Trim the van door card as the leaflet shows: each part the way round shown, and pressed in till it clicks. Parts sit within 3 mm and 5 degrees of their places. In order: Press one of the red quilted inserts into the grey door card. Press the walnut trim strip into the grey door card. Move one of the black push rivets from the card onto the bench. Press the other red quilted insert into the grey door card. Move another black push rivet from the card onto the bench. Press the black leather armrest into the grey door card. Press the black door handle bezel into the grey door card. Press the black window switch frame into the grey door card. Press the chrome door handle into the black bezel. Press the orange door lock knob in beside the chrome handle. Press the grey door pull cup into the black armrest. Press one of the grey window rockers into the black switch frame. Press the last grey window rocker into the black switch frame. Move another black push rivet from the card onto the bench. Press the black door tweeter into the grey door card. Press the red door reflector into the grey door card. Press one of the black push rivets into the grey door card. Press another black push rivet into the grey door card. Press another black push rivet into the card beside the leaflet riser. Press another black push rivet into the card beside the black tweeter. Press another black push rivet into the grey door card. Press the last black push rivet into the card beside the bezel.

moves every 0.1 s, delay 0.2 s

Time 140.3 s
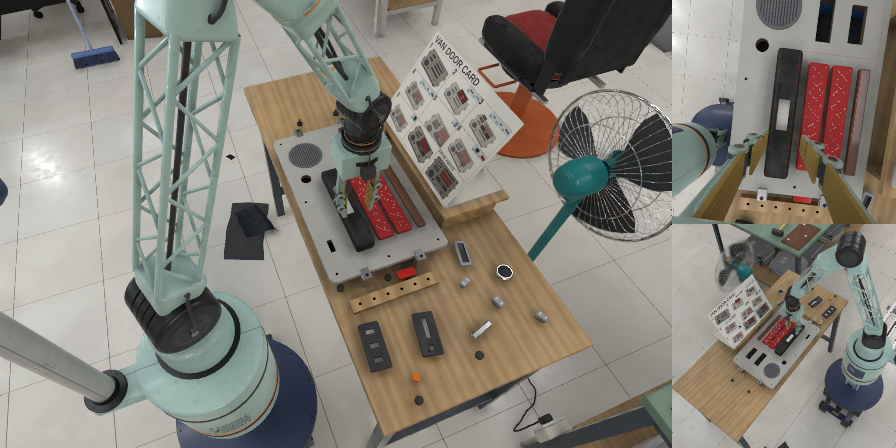C556 R524729411499600502594500535063e474547365

R527501450498504499500
R528501450497504499500
R528501451497504499500
R528501451497504499500
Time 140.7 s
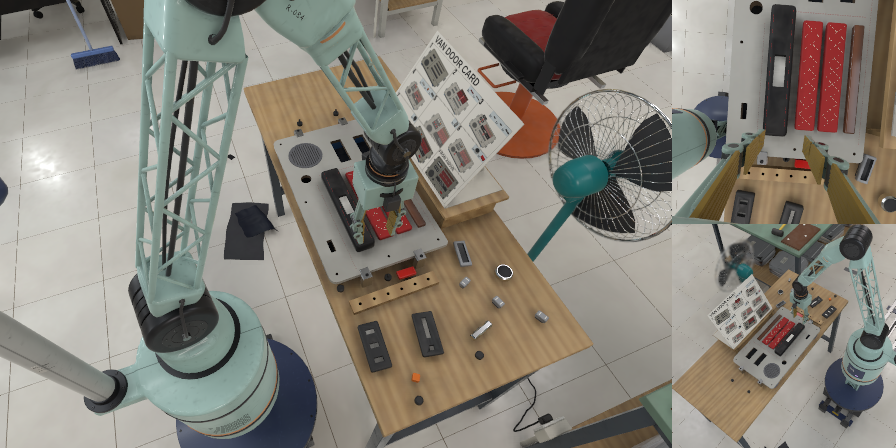C556 R536729389498600503595501530074e480546354

R528501450496504498500
R528501450496504498500
R527501450497504499500
R528504450497504499500
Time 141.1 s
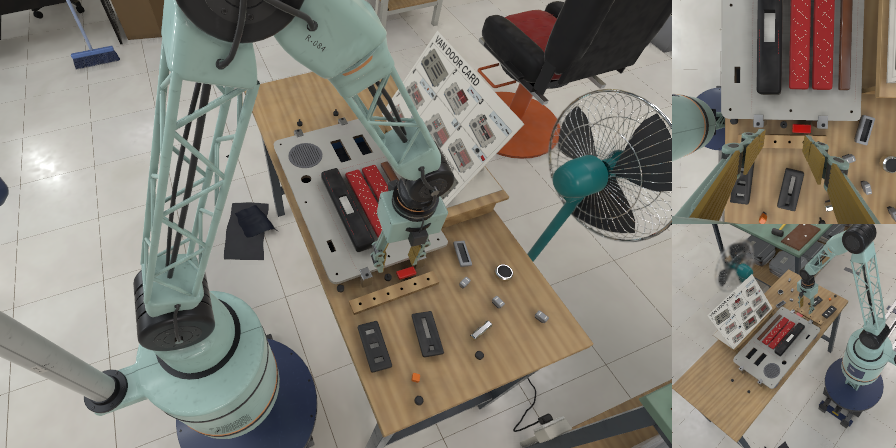C556 R548729368499600503597501524074e486547345

R527508451496503499500
R526514454496503499500
R521522464
R514528474497501498500
